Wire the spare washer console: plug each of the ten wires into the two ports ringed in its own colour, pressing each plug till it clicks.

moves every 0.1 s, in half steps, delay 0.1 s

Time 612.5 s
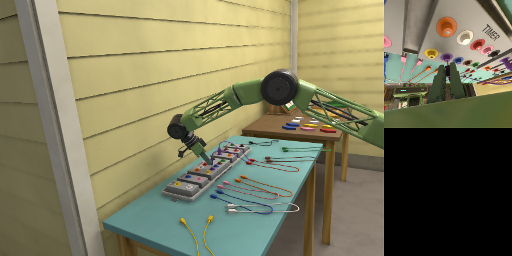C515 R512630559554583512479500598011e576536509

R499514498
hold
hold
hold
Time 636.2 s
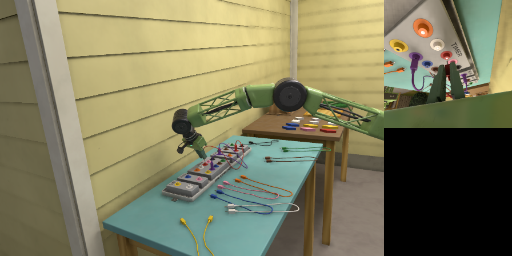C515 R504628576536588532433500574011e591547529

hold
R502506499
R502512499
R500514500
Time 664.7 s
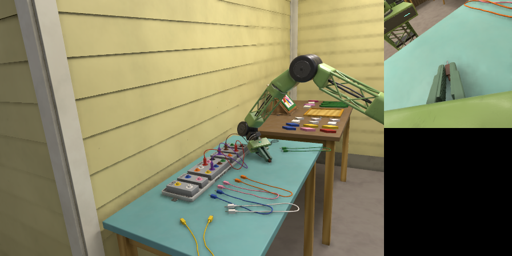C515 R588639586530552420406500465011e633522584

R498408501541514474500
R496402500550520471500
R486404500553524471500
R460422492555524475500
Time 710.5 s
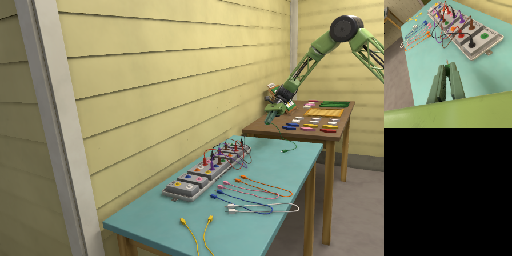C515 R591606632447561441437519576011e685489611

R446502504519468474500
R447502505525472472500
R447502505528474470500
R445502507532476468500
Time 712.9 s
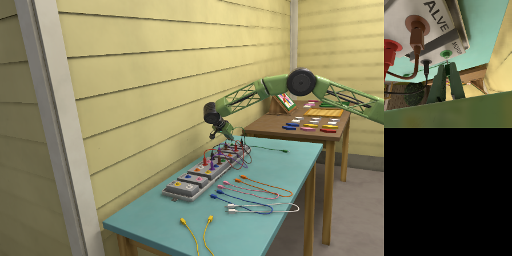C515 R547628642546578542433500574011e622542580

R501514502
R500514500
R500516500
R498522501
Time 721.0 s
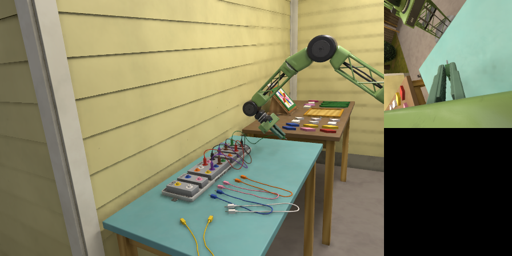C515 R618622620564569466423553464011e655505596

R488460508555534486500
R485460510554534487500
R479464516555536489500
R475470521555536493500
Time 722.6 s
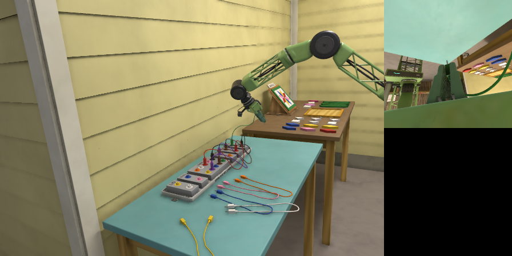C515 R593604640557581511478502597011e652504587

hold
hold
hold
hold
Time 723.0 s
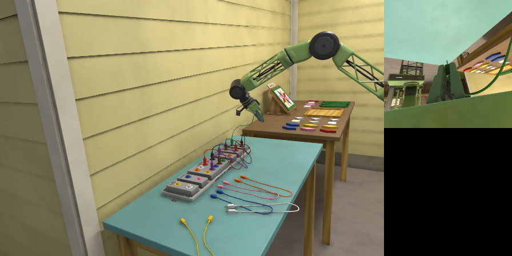C515 R593604641557582512479500598011e651504587

hold
B500501500
B500506500
B500515500
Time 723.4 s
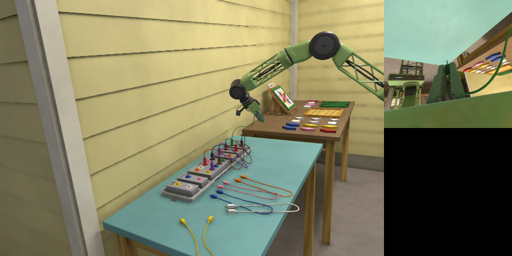C515 R592604640557582512479500598011e651504587

B500526500
B500536500
B500545500
R499500498 B500552500
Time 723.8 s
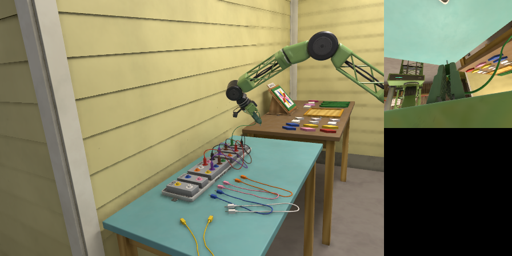C515 R584604628557582512479500598011e643504574

B500557499
B500560499
B500562500
B499562500
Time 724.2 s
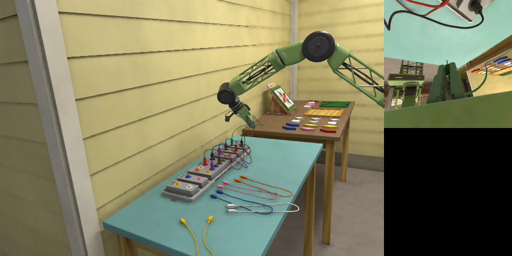C515 R570604606557582512480500598011e629504552

B499560500
B500557500
B500552500
B500546499
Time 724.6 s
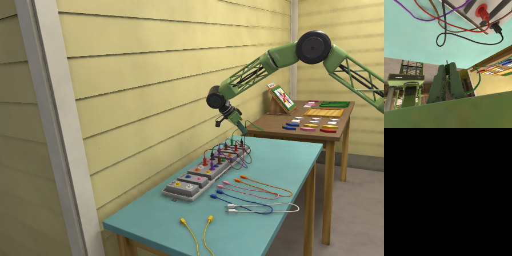C515 R556604585557581512479500598011e615504531

B500538499
B500528500
B500518500
B500508500
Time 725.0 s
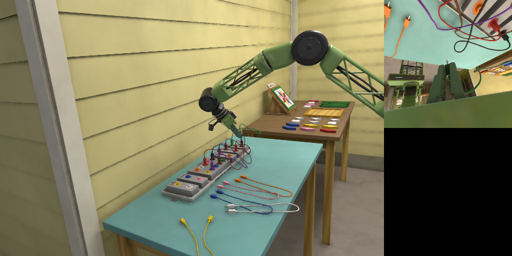C515 R549604574557582512480500598011e608504520

hold
hold
hold
hold
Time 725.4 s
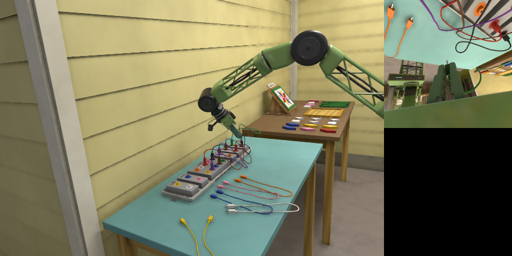C515 R549604574557582512480500598011e608504520

R478500509502506503500
R454500520503514508500
R434506527503524512500
R428510529504532514500
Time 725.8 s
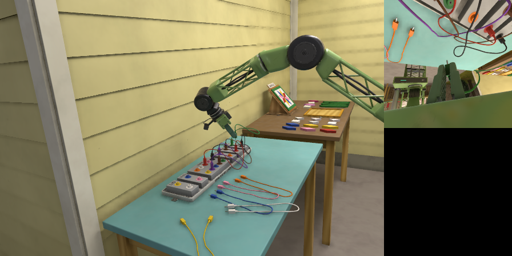C515 R540604577553584507490498599011e603511524

R430532528501536509500
R440560524498536504500
R462580515496528498500
R486586504496518493500
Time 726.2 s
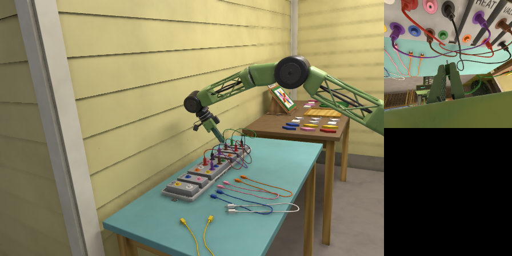C515 R528615582551586494515498599011e594530533

R499574498496510493500
R502558499497504495500
R502530499498500497500
hold
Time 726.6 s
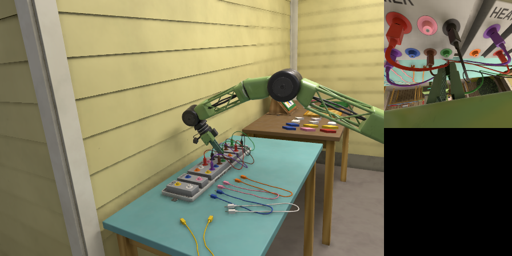C515 R528628582554583489519500598011e590539536

hold
hold
hold
hold
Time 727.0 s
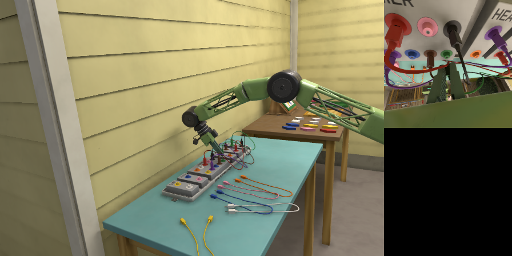C515 R528628582554583489519500598011e590539536

hold
hold
hold
R500498500
R502486499
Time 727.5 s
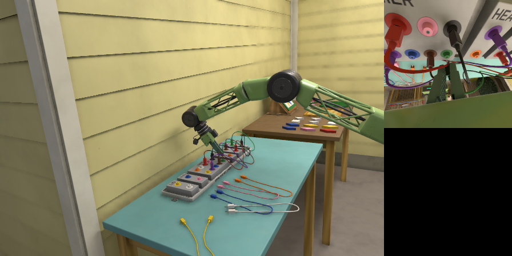C515 R528628582554583489519500598011e590539536

R503474498
R506468498
R507472500
R510484508
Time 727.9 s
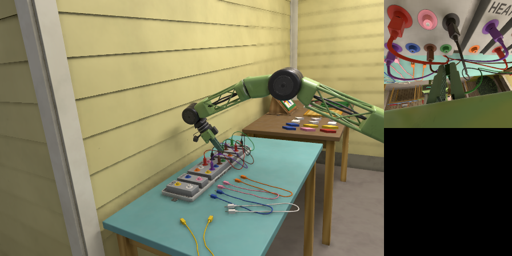C515 R529622582554583489519500598011e592535535

R512496516
R509508522
R507514522
R501524516
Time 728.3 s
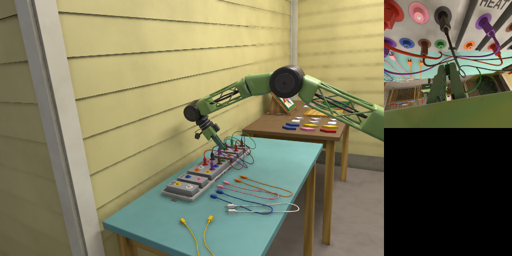C515 R531622585554583489519500598011e593536538

R497526507
R492522495
R490516485
R487510480
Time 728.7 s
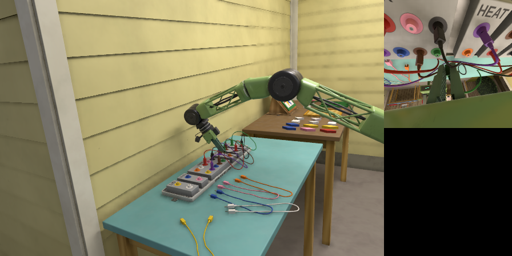C515 R530627586554583489519500598011e591539538

R488506481
R492502488
R497500495
hold
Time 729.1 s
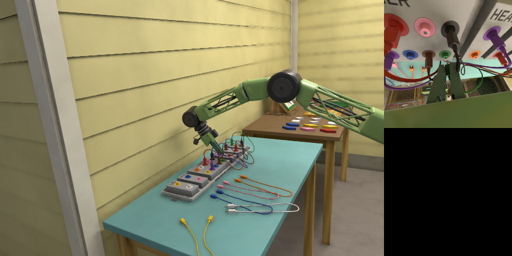C515 R528628583554583490519500598011e590539536

R499500498
hold
hold
hold
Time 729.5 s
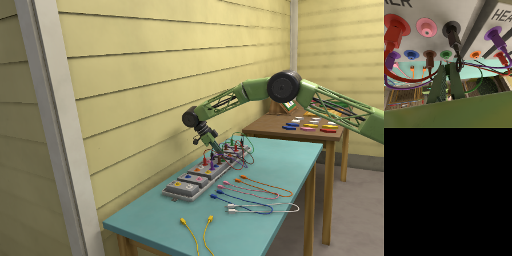C515 R528628582554583489519500598011e590539536

R500504500
R500508500
R500512500
R500514500
R500518500
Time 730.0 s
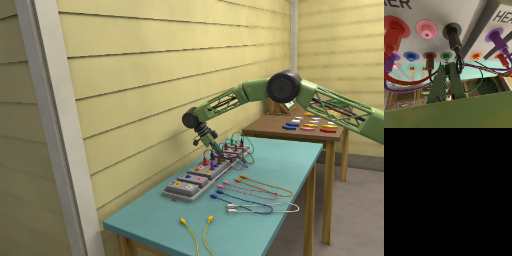C515 R528630582554583489519500598011e589540537

R500520500
R499522498
R500524500
R500526500
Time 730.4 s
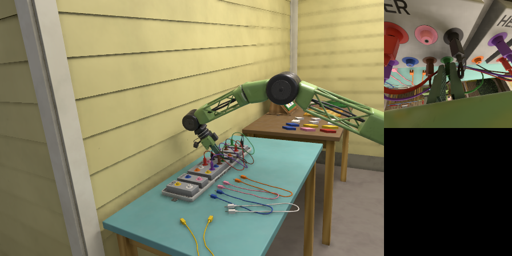C515 R528633582555583490519500598011e588542537

R500528500
hold
hold
R500512500
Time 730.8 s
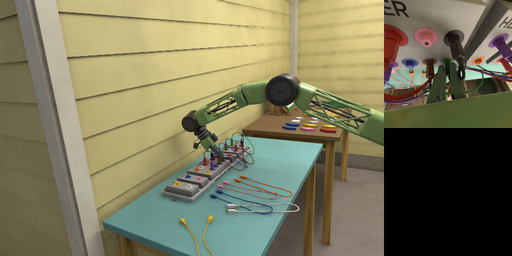C515 R528633582556582490519499598011e588543537

R500498500
R500496500
hold
hold
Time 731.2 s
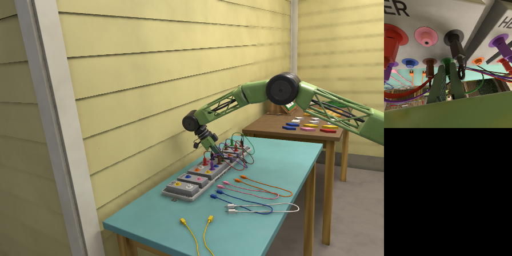C515 R528633582554583490519500598011e589541537

R500500500
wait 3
R500500500500500500511
hold
hold
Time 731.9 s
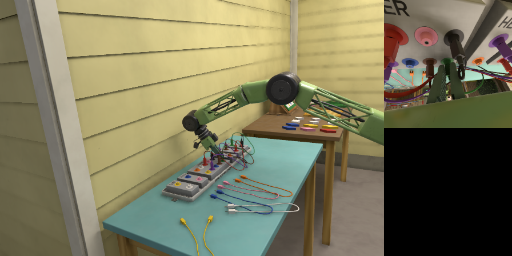C515 R528633582554583490519500598013e589541537

hold
R496490500501500502500
R483460504504500507500
R474432504505500516500
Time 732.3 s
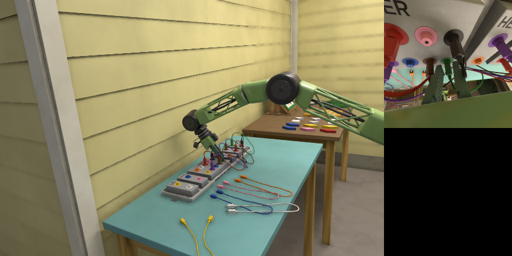C515 R527631583553584490519499598022e590539536

R474414504505502530500
R479414501504504540500
R491426489502506544500
R499452477500508545500
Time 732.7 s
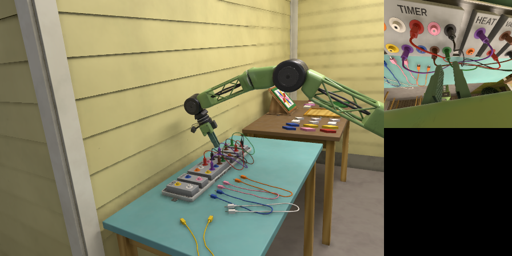C515 R522613583532594493521500598022e601519532

R511470465500510540500
R515484457498510534500
R516496454499512532500
R519498452499516532500
